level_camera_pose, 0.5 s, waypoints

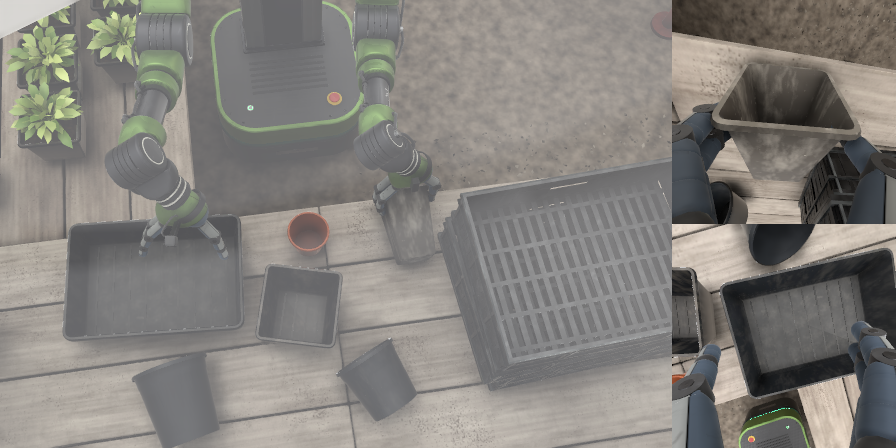R -241 1257 428, -10 94 -33, -99 -9 6, 126, tips 0 -75 146, 12 74 147, -12 74 147. L 200 1394 591, 4 99 -15, 98 -1 21, 94, tips 0 57 146, 12 -55 146, -12 -53 147. Camera 1480, 3 93 36, 100 -4 0
R440814357490594467401491506126t500500500i500500500m500500500 L550849398504599485598499521094t500500500i500500500m500500500

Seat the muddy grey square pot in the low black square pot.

L549844399502598481598502521077t500491501i500508501m500505501
